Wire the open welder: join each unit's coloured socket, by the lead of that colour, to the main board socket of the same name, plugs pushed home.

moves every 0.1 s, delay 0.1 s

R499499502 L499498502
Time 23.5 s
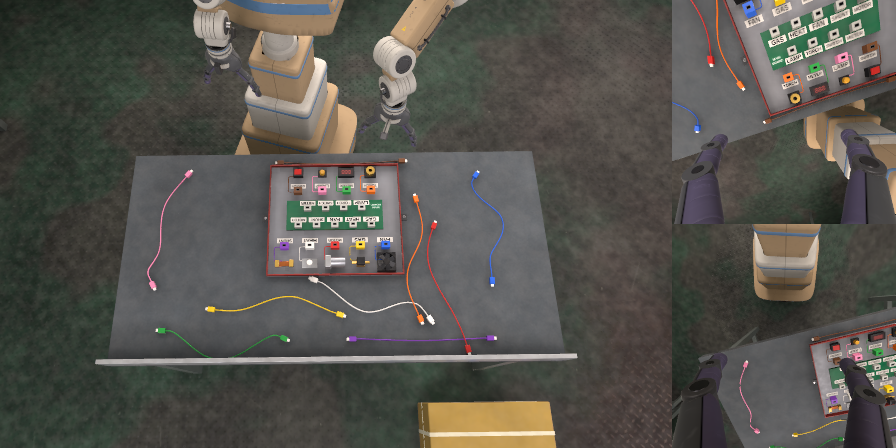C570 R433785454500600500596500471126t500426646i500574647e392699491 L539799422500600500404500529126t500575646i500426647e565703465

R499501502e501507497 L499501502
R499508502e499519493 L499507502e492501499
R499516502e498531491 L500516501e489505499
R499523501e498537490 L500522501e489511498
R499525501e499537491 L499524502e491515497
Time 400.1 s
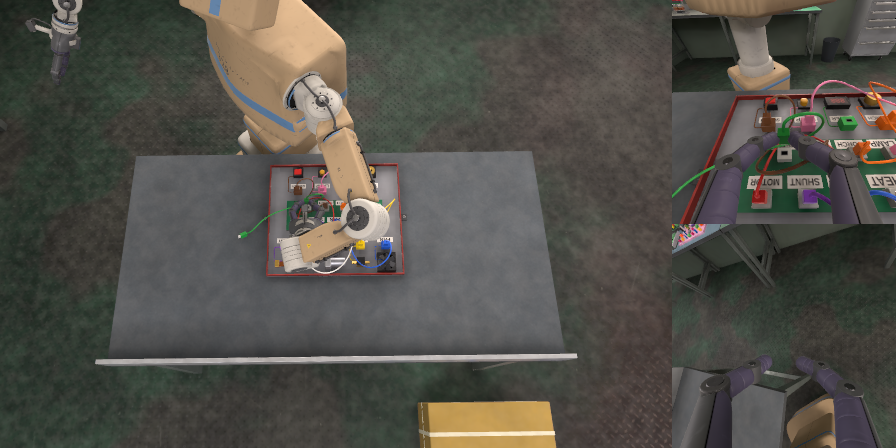C570 R310788467456581460492541591027t500478646i500522646e342731548 L481838389498553585600499502008t500512646i500488646e520765349

hold
hold
hold
hold
hold
L501509498502500500500
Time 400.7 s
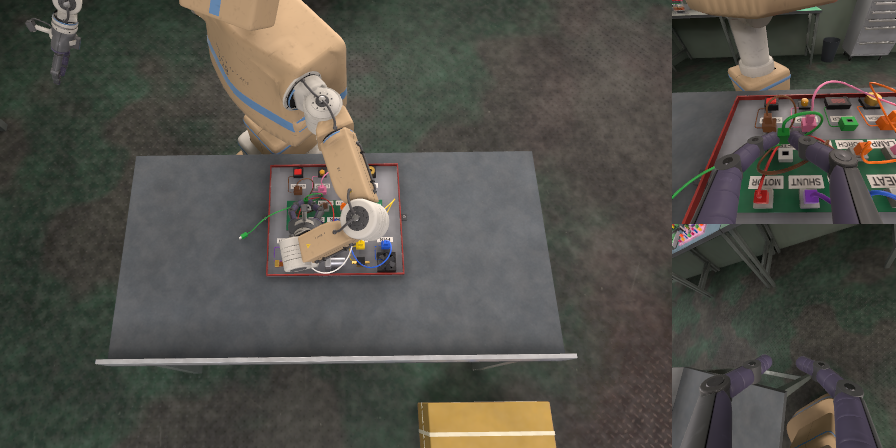C570 R310788467456581460492541591027t500478646i500522646e342731548 L480838389498553585600499502008t500512646i500488646e520765349

L502518495504500500500
L501517498
L501510502
L501506505
L500504504
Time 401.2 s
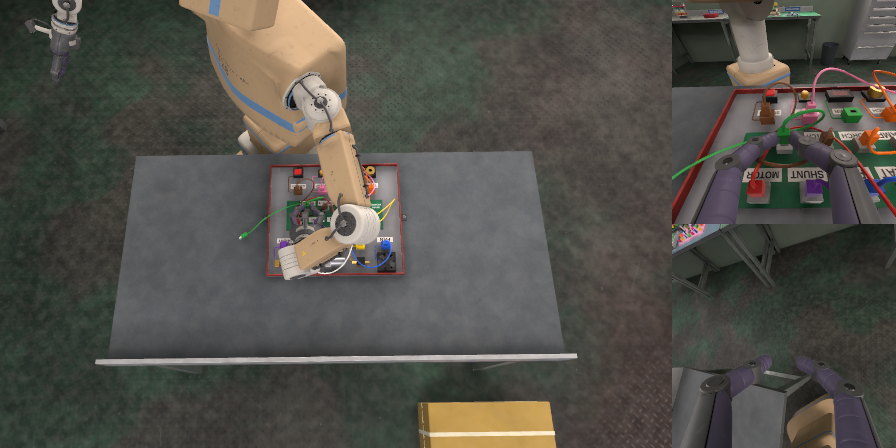C570 R310788467456581460492541591027t500478646i500522646e342731548 L481845388499549587600499502008t500512646i500488646e515768348

L500504504500501500500
L500504503t500485493i500523489
L500504502500500500500t500482491i500527486
L500505502t500480490i500530483
L501506502t500478488i500534480
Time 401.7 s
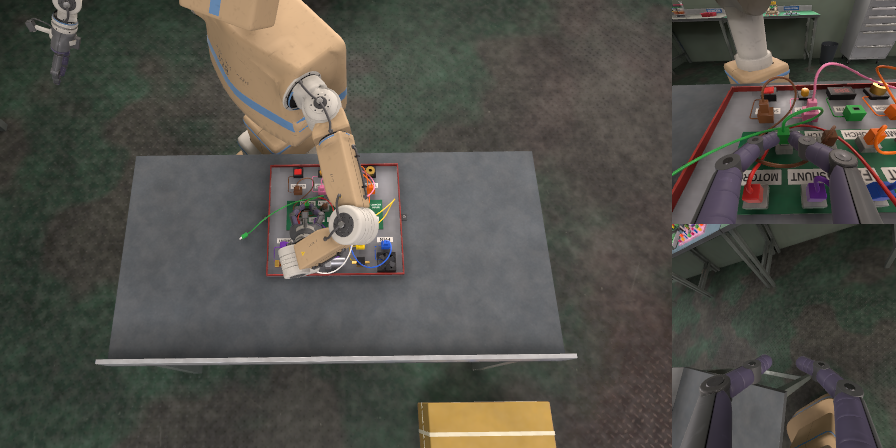C570 R310788467456581460492541591027t500478646i500522646e342731548 L481847389499549587600499502008t500512645i500488646e513770348

L501507502t500476486i500537477
L501508502t500474486i500538476
L501508502t500475486
hold
L500506502
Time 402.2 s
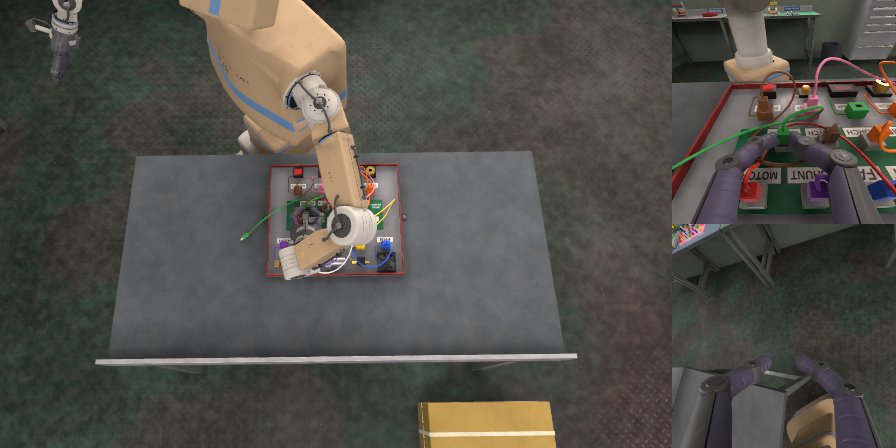C570 R310788467456581460492541591027t500478646i500522646e342731548 L481848389499549587600499502007t500511645i500488646e512771348

hold
hold
hold
hold
hold
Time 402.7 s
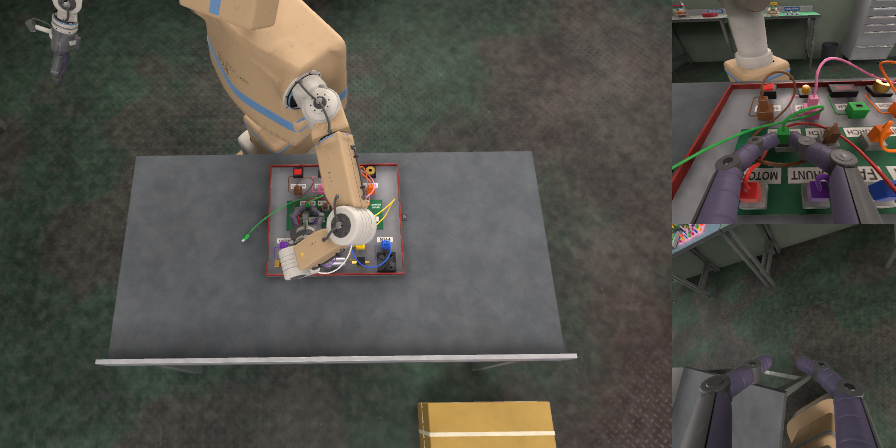C570 R310788467456581460492541591027t500478646i500522646e342731548 L481848389499549587600499502007t500512645i500488646e512771348

hold
hold
hold
hold
hold
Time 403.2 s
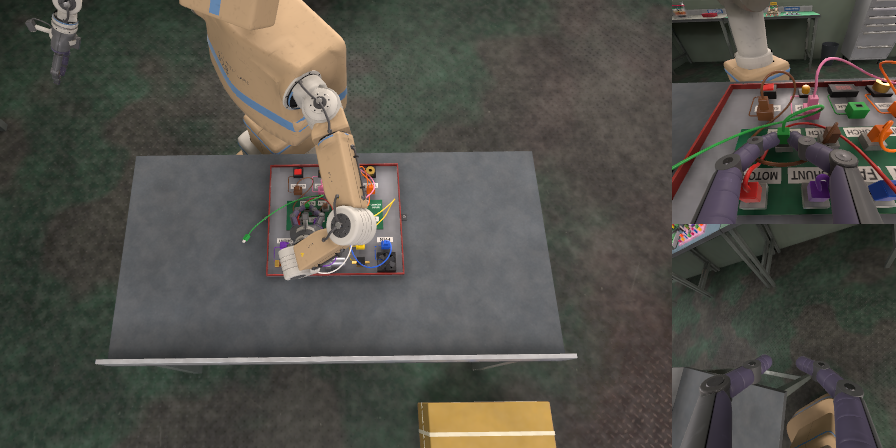C570 R310788467456581460492541591027t500478646i500522646e342731548 L481848389499549587600499502007t500512645i500488646e512771348

hold
hold
hold
hold
hold
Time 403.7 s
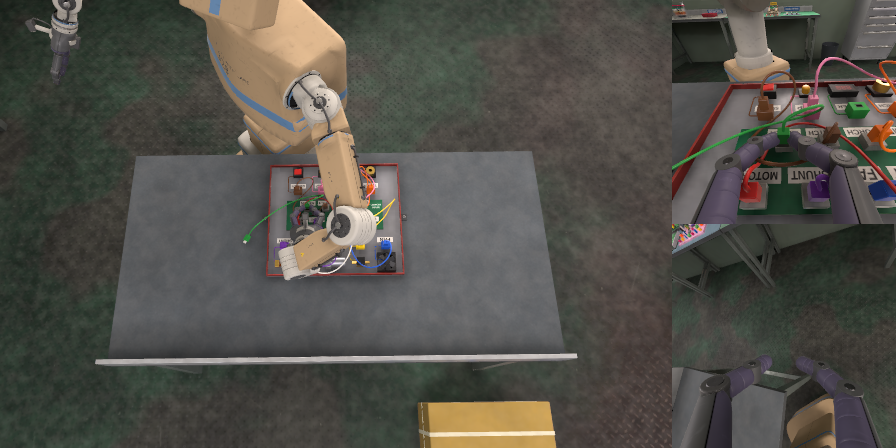C570 R310788467456581460492541591027t500478646i500522646e342731548 L481848389499549587600499502007t500512645i500488646e512771348

hold
hold
hold
hold
hold
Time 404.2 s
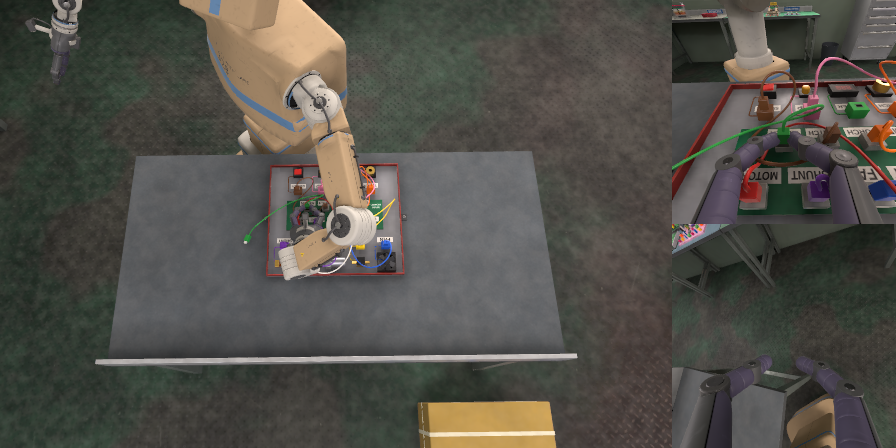C570 R310788467456581460492541591027t500478646i500522646e342731548 L481848389499549587600499502007t500512645i500488646e512771348

hold
L500503501t500476487i500536478
L500500501t500487493i500522488
L499499501t500502499i500502498
L499499501t500510501i500491501
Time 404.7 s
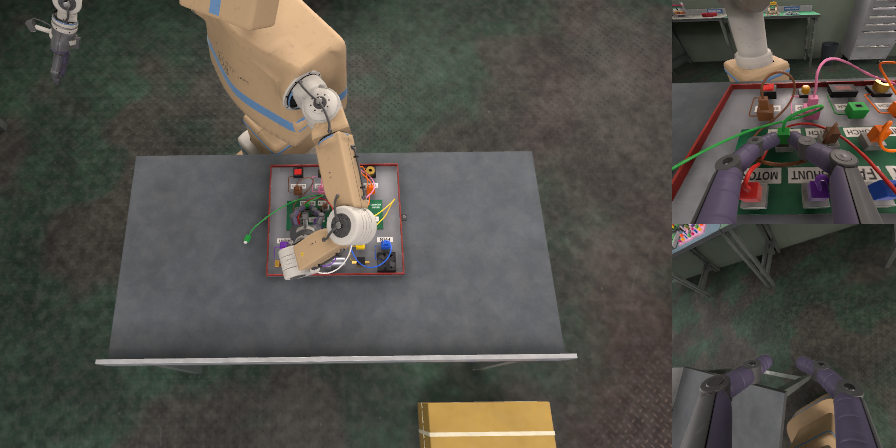C570 R310788467456581460492541591027t500478646i500522646e342731548 L480848389499549587600499502008t500513645i500488646e513770348

L500499501t500510501i500489501
L501496499t500509501i500488501
L501483493499500500500t500506501i500494501
L501468486497500500500i500499500
L500455483494500500500e512471500
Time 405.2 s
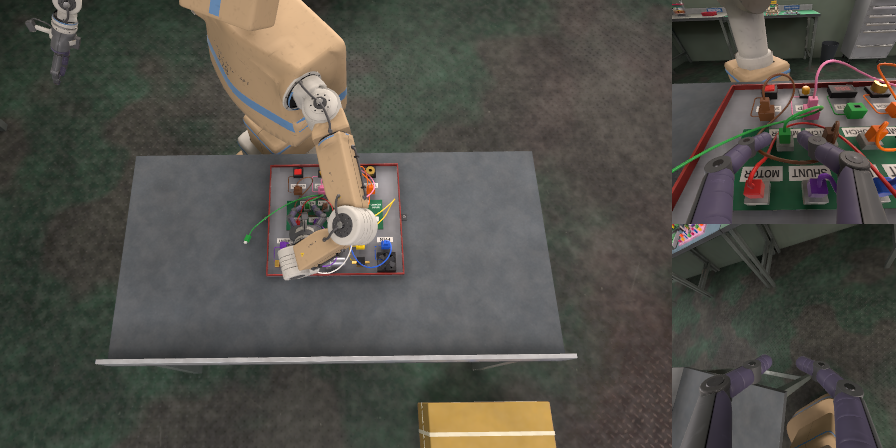C570 R310788467456581460492541591027t500478646i500522646e342731548 L480844387499550586600499502031t500524646i500477647e515767348

L499447486492500500500t500498500e516465504
L496443496491501500500t500497500e519466506
L491444504491502501500e513467508
L476456501490504502500e494468501
L460468493487506504500e473469496
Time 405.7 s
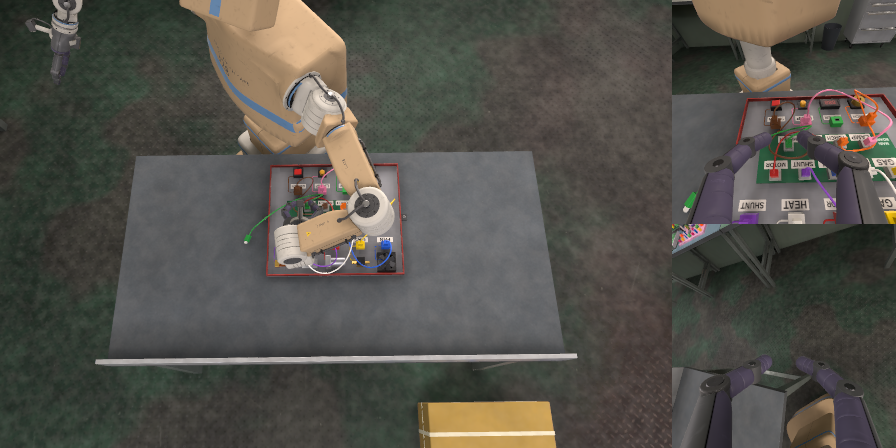C570 R310788467456581460492541591027t500478646i500522646e342731548 L477817382499564577600501500028t500523646i500478647e522750351

L449478488486508505500e459469494
L448485487485508506500
L454490489486506506500
L463493491489505506500
L479496495493503504500
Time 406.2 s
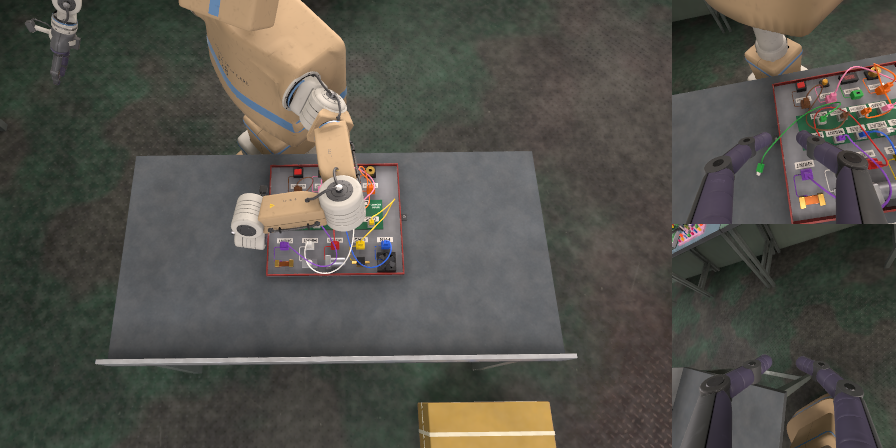C570 R310788467456581460492541591027t500478646i500522646e342731548 L452809375502582558599508486028t500522646i500478647e502737349

hold
hold
hold
hold
hold
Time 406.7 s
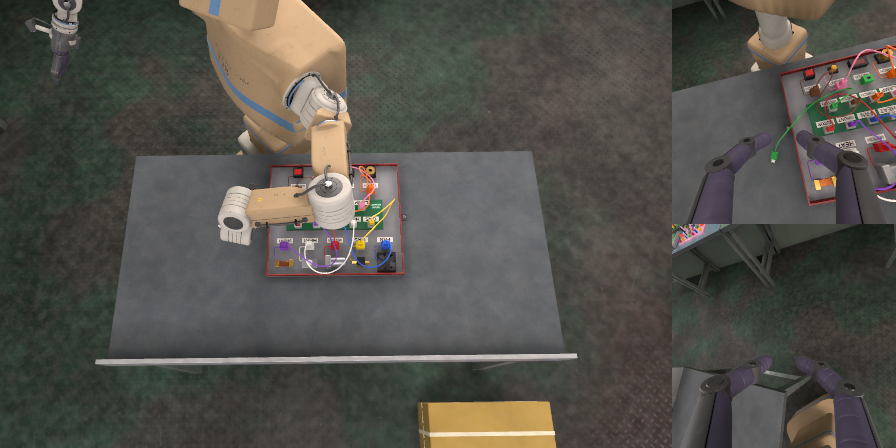C570 R310788467456581460492541591027t500478646i500522646e342731548 L448809374501584554598509484028t500522646i500478647e501736349

hold
L502499500
hold
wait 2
B497501500
B487505500
